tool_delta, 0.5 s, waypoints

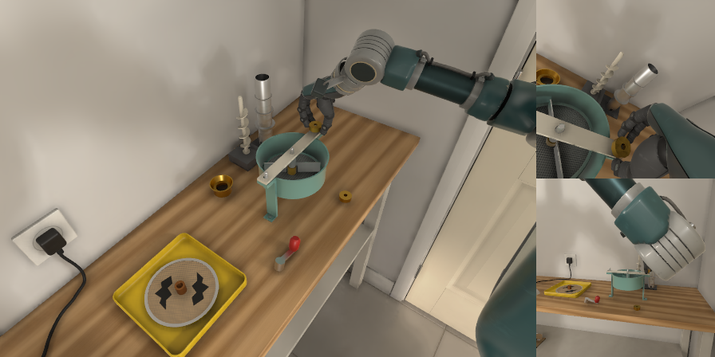R 89 487 649, 1 100 1, -63 0 78, 29, tips 15 24 125, 24 68 125, 6 68 125, -10 42 56, -22 42 51. Base. Camera 640, -3 71 70, 100 4 0

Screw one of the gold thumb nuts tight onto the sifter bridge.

R500502499499500388501t500500500i499501500m500501500r500498508l500498505 B500500500
